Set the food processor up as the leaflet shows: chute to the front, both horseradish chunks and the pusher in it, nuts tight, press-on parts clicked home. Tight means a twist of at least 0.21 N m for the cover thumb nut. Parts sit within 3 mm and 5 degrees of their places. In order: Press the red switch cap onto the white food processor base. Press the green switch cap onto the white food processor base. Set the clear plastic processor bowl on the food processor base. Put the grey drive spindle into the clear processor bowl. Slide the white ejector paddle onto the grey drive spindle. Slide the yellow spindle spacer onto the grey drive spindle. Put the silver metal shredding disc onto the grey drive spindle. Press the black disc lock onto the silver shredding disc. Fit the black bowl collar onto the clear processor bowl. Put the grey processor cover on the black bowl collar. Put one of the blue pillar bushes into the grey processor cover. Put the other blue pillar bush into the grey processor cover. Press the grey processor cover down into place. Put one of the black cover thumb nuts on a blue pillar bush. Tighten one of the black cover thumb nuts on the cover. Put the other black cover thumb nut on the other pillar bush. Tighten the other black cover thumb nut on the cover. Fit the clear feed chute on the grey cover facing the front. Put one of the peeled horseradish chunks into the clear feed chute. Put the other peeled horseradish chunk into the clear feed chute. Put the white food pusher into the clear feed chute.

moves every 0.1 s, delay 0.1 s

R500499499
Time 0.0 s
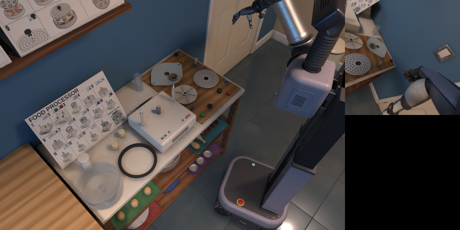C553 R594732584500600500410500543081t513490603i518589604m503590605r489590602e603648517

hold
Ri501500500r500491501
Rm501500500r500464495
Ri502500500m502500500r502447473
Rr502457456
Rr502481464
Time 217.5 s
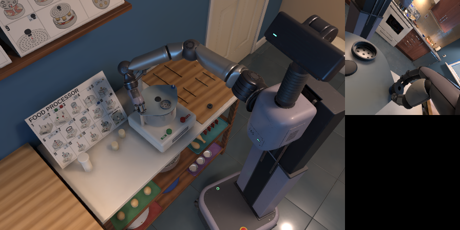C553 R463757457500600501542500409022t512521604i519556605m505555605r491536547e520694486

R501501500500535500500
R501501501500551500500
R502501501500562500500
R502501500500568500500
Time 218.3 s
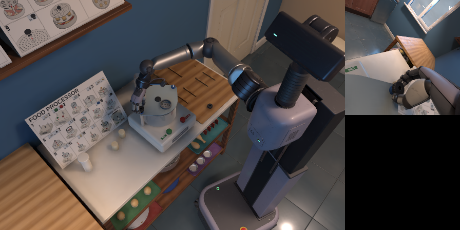C553 R462757457502600502432502427022t512521604i519557605m505556604r491536547e544706503

R502501500499566501500
R502501499500566501500
R502501499500568501500
R502501499501569502500
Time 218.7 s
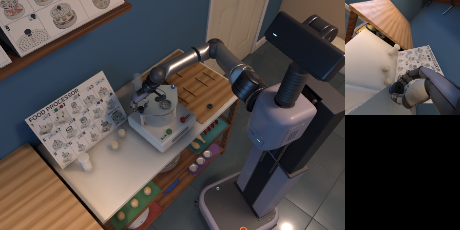C553 R463757458502600500401502489022t512521604i519557605m506556604r491536547e546707504

R502501499501571502500
R501501499501571502500
R501501499502571501500m499490497
R501501500502571501500
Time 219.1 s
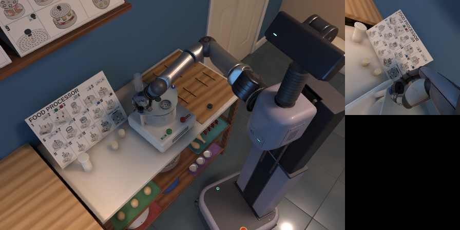C553 R463757458501600498426502568022t513521604i519557605m505555604r491536547e534699498

R501500500502572500500e450476458
R501500499502572500500
R501501499502571500500
R501501498502571499500t502520495m500493498
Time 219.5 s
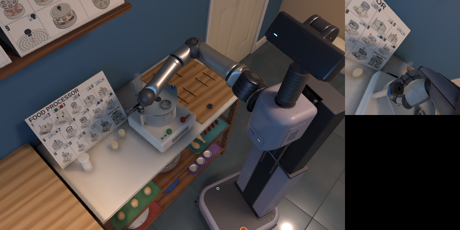C553 R463757458499600499494501600022t513520604i519555605m505554604r491536547e519692485

R501501498501571499500
R501501498501571499500e475490459
R501500498501558499500
R500500499501537500500
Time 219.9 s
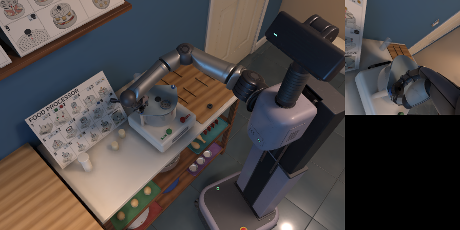C553 R463757458500600499556501583022t512520604i519555605m505554605r491536547e511690473

R500500499
hold
hold
hold
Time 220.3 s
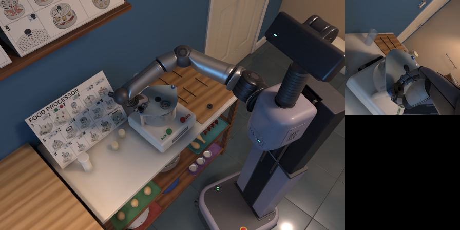C553 R463757457500600500568500573022t512520604i519555605m505554605r491536547e510689471

R500499499
hold
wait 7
R501500500500495500500t502513497i500494499m500494498
R501501500500486500500t501503500i500499500m500499500e501491500
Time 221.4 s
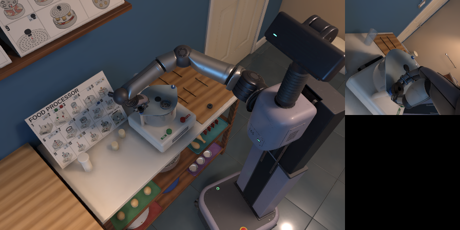C553 R463757457500600500566500575023t512520605i520556605m505555605r491536547e510689470

R501501500500468500500t500499500i500501500m500501500e506481504
R501501501500450500500t500498500i500502500m500503500
R500501501500437500500t499497500i500503500m500504500
R501500500500430500500t500495500i500505500m500507500r500500501e525494535
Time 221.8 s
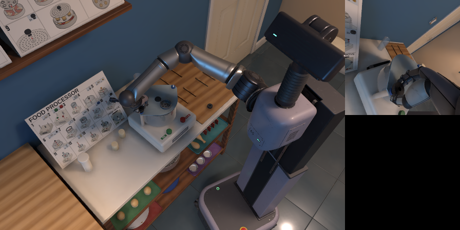C553 R462757458500600500529500596028t512517605i520558605m505558605r491536547e513683474

R502499499500428500500i500504500r500499504
R502499498500427500500t500499500
R502499497500427500500m500501500r500499505
R501500496499427500500t500501500i500501500r501499504
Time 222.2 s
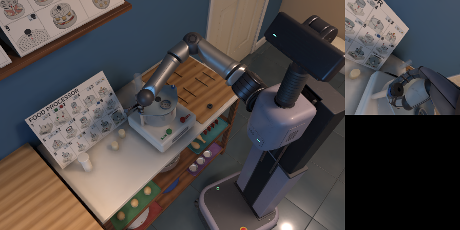C553 R463757458501600499452501588036t512514605i520562605m505564606r491535551e524686488

R501500496499427501500r501499504e560578549
R500500495499427501500
R500499498500427502500
R500498501501427503500
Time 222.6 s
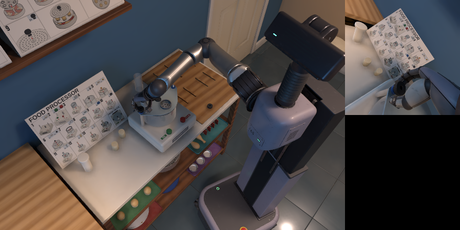C553 R463757457503600498404503527036t512515605i520563605m505564606r492534555e541708502

R500499502500427503500
R500499502500427503500e514514502
R499498501499427503500
R499497500499428503500
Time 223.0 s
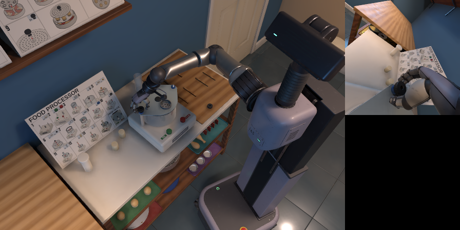C553 R463758457503600501413503450036t512515605i520563605m505564606r492534555e548715503

R499497498498430503500
R500497498498432502500
R500496501498433501500e449430476
R499495502498434502500e442429462
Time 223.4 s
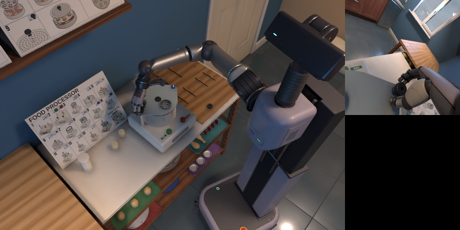C553 R464758458503600502480503402036t512515605i520563605m505564606r492534555e537702500

R497495500498432502500e440447449
R497496495497430502500
R499498493497427501500m501497499
R500499493497427500500
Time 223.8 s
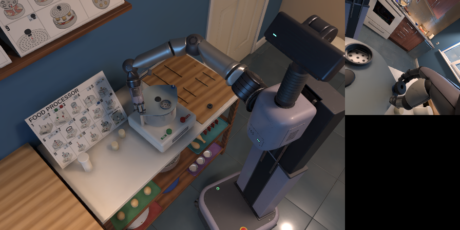C553 R463757459500600502544502410036t512515605i520563605m505564606r492534555e519688483

R501499495498440499500
R501499496499462499500
hold
hold
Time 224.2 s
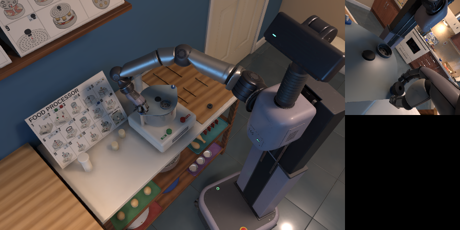C553 R463757457500600500583500445036t512515605i520563605m506563605r492534555e511689471

hold
hold
Rt500502500
R501499499500504500500t500510500i500491500m500491500
R501499499500509500500t500513500i500488500m500488500
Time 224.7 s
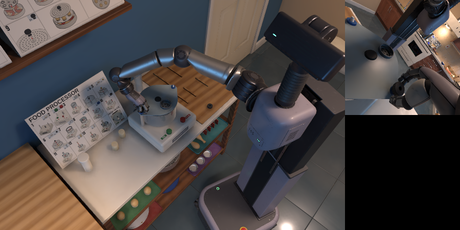C553 R463757457500600501584500445034t512516605i520563605m506562605r492534555e511689471

R501499500500519500500t500506500i500493500m500494500
R501499500500529500500t501506498i500500499m499500499
R501500500500543501500t503515495i499497498m499497497r500500498
R501500500500556500500t504521493i499493497m499493496
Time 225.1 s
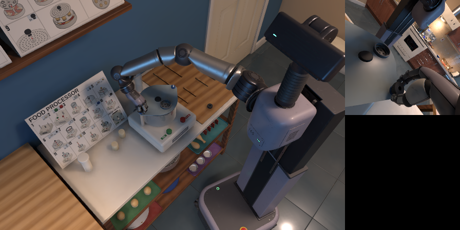C553 R463757457500600501570500429024t511521605i520558605m505558606r492534555e514689477

R502499500500564500500t503518494i499491498m500492497r500500497
R503499500500568500500t503518494i498489497m500490496e554518557
R503499498499566500500i498488497r500500498
R502500496498563500500m500488496r500500498e557567544
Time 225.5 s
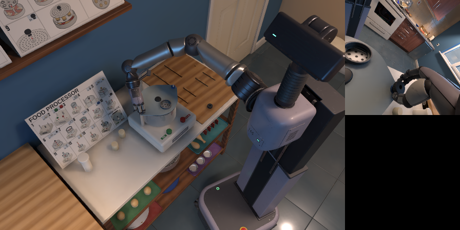C553 R463757458501600502510502400022t511524604i520559605m505559605r492534552e529692494

R501500495498562501500t505516495r500500498
R500499497499565501500
R500499499500569501500t507520494i499491498m499491497r500500498
R501499500501571501500e531529507
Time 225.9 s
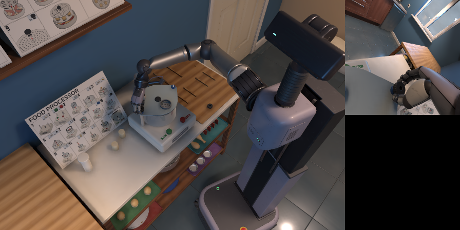C553 R463757457502600500437502423022t510522604i520557605m505557604r492534549e544712502

R501499500501571501500
R501499500501571501500r500501499
R501499500501571502500
R501499500501571502500
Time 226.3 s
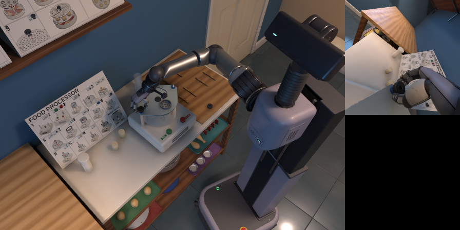C553 R463757457503600500402502479022t511523604i520558605m504557604r492535548e547714503

R500499500501571502500t505519494i498489497r499501499
R500499500502571501500
R500499501502572501500
R501499502503572501500
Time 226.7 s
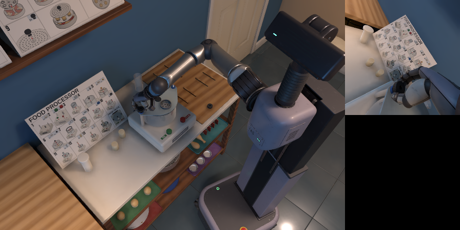C553 R463757457502600498415503552022t512523604i519558605m504557605r491536547e533697498

R501499501503572501500
R500499501503571500500
R500499500502571500500t501520494m501493498
R500499500502571499500
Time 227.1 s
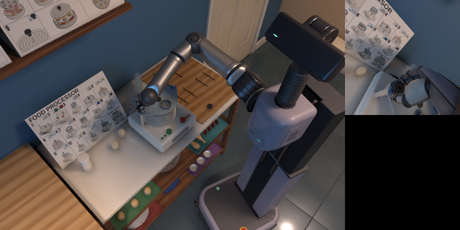C553 R463757457500600498485502599022t514521605i519557605m505555604r491536547e518684481

R501499499502571499500
R501499499502571499500i500492498
R501499499501557499500
R501499499501536500500
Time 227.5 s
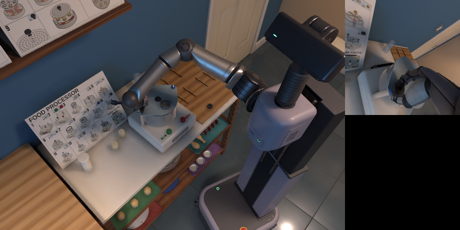C553 R463757457500600500556501583022t511521605i520556605m506556605r491536547e511684469

hold
R502499500500507500500
hold
hold
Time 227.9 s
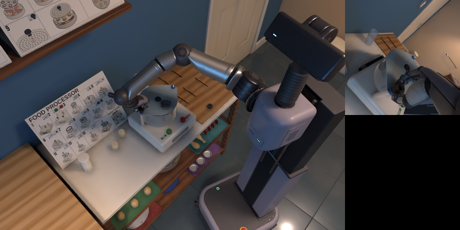C553 R463757457499600500568501573022t511521605i520556605m506556605r491536547e510685468

R501499500500499500500t505520494
R501499500500494500500t502510498i499496499m500497499e500493497
R501499500500486500500t499500500i500501500m500501500
R501499501500468500500t500498500i500502500m500502500
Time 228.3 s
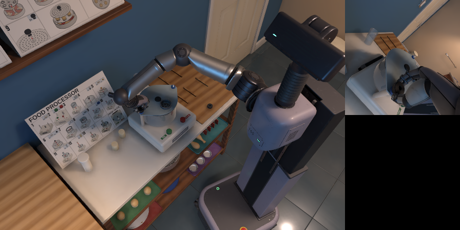C553 R463757457500600500566501575023t511521605i520557605m506556605r491536547e510683467

R501499501500450500500t500497500i500503500m500503500
R501499501500437500500t500497500i500504500m500504500
R502499500500430500500t500496500i500504500m500504500r500499502
R502499499500428500500m500503500r500499504e530495541
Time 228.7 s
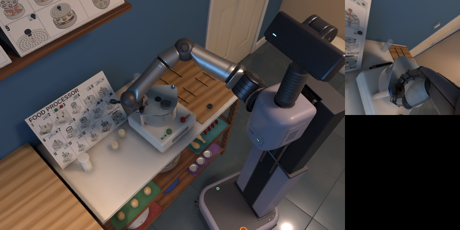C553 R462757458500600499520501598032t512516605i520561605m506560605r491536547e515678473

R502499498500428500500t501498499r500499504
R501499498500433500500t501500499r501499505
R501499497500438501500t501501500r501499504e540527549
R501500497500444501500r500500504e541532545
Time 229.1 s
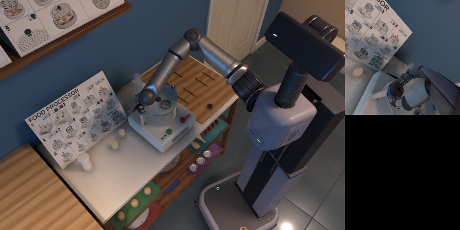C553 R463757459501600499446501584036t512514604i520563605m506562605r492534553e526681488

R500501494500450501500r500500502e530503525
R500501494500454501500e518466501
R500499496500457501500e510442484
R501498500500453500500e507437475
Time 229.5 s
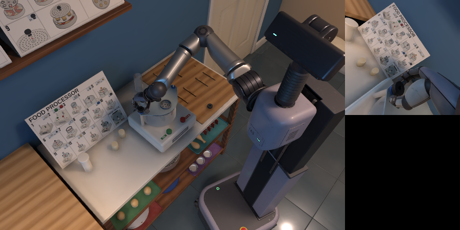C553 R462758457500600500410500543035t513515605i520563605m506563605r492534555e533676493

R501498501500444500500e504444470
R501497502499437500500
R500497501499434501500
R499496499499433501500e471476446
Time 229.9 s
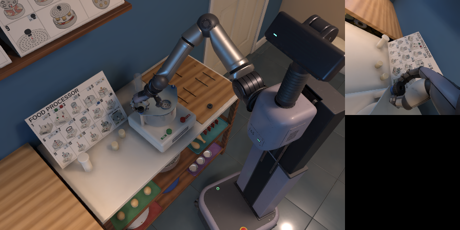C553 R463758458501600500403501475035t513515605i520563605m506563605r492534555e532659481

R499496496499430501500e468497458
R502498496500428499500e467513471
R504499498500427498500e464524473
R504500500500427498500e462531470
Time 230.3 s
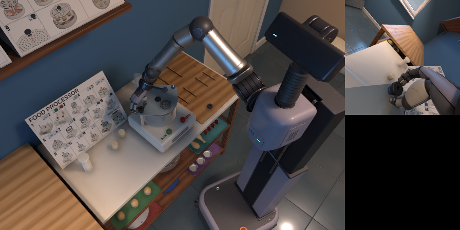C553 R462757457499600501440500420035t513515605i520563605m506563605r492534555e522660469

R504499499500427499500e459537461
R503499498499428499500e461542457
R503499497499428499500e465545456
R503499497499427499500e471547457
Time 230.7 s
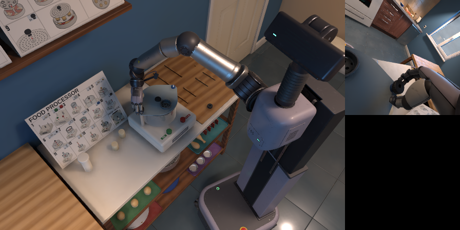C553 R462757458499600501524501403035t513515605i520563605m506563605r492534555e510671456

R503500497500427499500
R503499496499439499500
R502499497499460499500
hold
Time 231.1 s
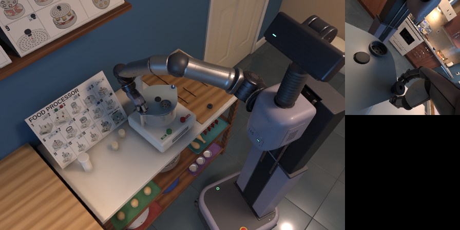C553 R463757457499600501577501437035t513515605i520563605m506563605r492534555e505682446

hold
hold
hold
hold
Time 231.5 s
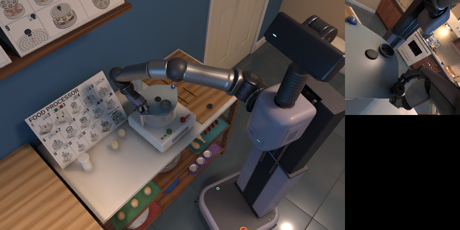C553 R463757457500600500584500446035t513515605i520563605m506563605r492534555e504683445

R501499499501504500500t500509500i500492500m499492500
R501499499501509500500t500512500i500488500m499488500
R501499499500519500500t500505500i500495500m500496500
R501499500500529500500t501506498i499499499m500499499r500500499
R501500500500544500500t502514496i498496498m500496497r500500498
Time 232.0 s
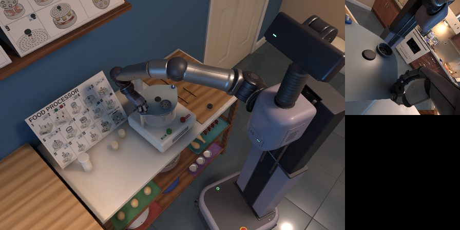C553 R463757457500600500577500436025t512520605i521557606m505557606r492534555e505682447

R501499500500556500500t503520493i498492497m500492496r500500497
R501498499500564500500t502518495
R501498499500568500500t502519494i499489497m500491497r500500498
R501498499500570500500r500500498
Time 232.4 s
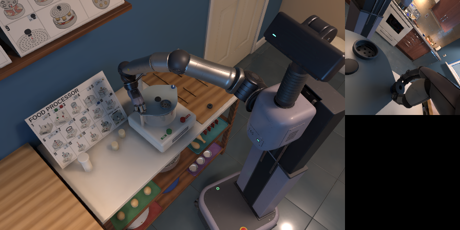C553 R463758457500600501528500404023t512522604i520558605m506557604r492534552e508673449

R501498499500570500500r500500498
R500498500500570500500r500500498
R500498500500570500500e520465492
R500498500500571500500t503520494i498491498r500500498
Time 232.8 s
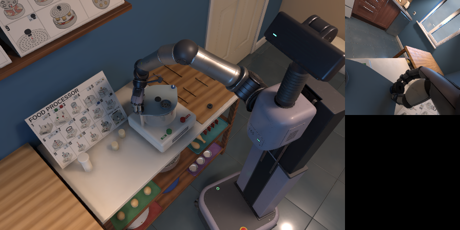C553 R463758457500600500445500416022t512521604i521557605m506556605r492534550e514661447

R500498500500570500500
R500498500500570500500
R501498500500570500500r500501499e510486458
R501499500500570500500
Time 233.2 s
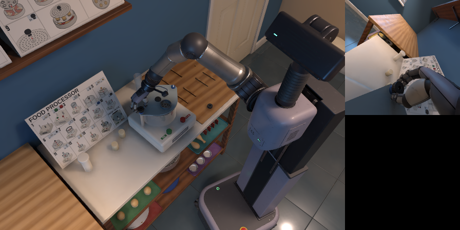C553 R463758458500600500405500469022t513521605i521556605m506555604r492534548e519653441

R501499499500570500500
R501499499500570500500
R500499499500570500500m499494498r500501499
R500499499500570500500
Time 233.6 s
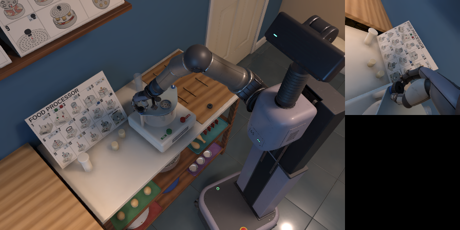C553 R463758458501600499415501552022t513521605i521556605m506555604r492535547e521655420

R500499499501570500500e499525460
R500499499501570500500
R500499499501569500500
R500499499501569500500
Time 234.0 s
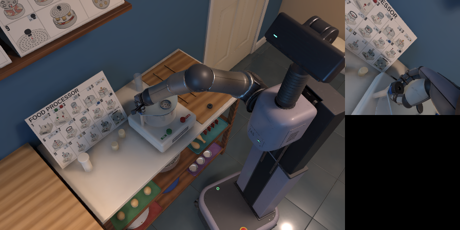C553 R463758458500600499466501594022t513520605i521556605m505555604r492536547e520663410

R500499499500569500500
R500499499500570500500
R500499499500566500500
R500499499501548499500
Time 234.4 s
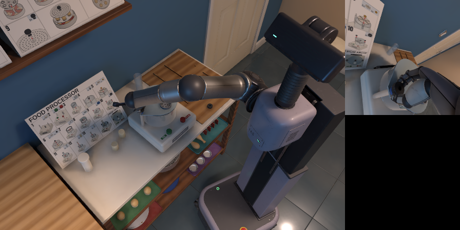C553 R463758457499600499541501591022t512521605i520556605m505555605r492536547e513674413

R500499500501527499500
hold
Rt504521493
hold
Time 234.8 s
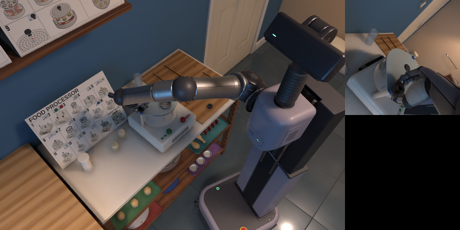C553 R463758457500600500568500573022t512521605i521556605m505556605r492536547e510678416

hold
R501499500500494500500t503516495i499493498m500495498
R501499500500486500500t501505499i499498499m500498499
R501499501500467501500t500499500i500501500m500501500e512481487
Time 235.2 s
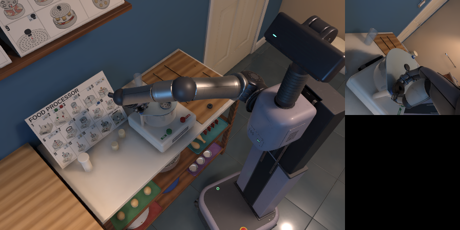C553 R463758457500600500566500575022t512521604i521557605m505556605r492536547e510677415

R501499501500449501500t500498500i500502500m500502500
R500498500500436501500t499497500i500503500m500503500
R501498499500430500500t499497500i500505500m500504500
R502498499501428500500t499496500m500505500r500499504
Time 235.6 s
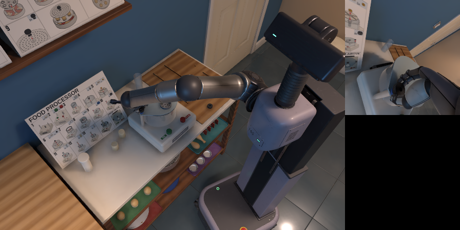C553 R462758458499600499510501599031t512516605i520560605m505559605r492536547e517668410

R502498499501427500500i500503500r500498505
R501498498501427500500t501499500m501502500r500498506
R501499498500427500500t501501500r500499505
R501499497500427501500e500475545
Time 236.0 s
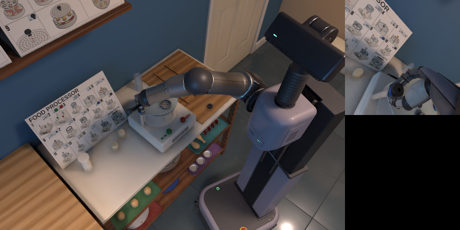C553 R463757458501600500444500583036t512514605i520563605m505563605r492534553e521659414

R501499497499427501500e497479559
R501499497499427501500r500500501
R501499497499427500500e500488583
R501499497499427501500e500498579
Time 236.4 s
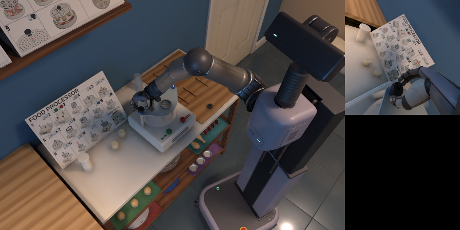C553 R462757458501600500402501518035t512515605i520563605m506563605r492534555e520653434

R500499498499427501500
R502500500499427500500
R503500501500427500500
R503501502501428499500
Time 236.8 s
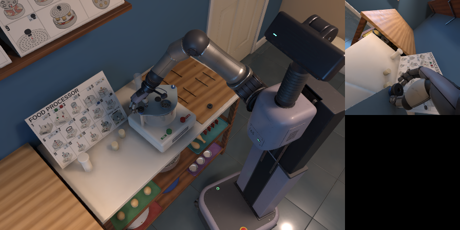C553 R462757456499600499419499441036t513515605i520563605m506563605r492534555e517656449

R503500502501428499500
R502500502501428499500
R503500501501427499500
R503500501501427499500e481542500
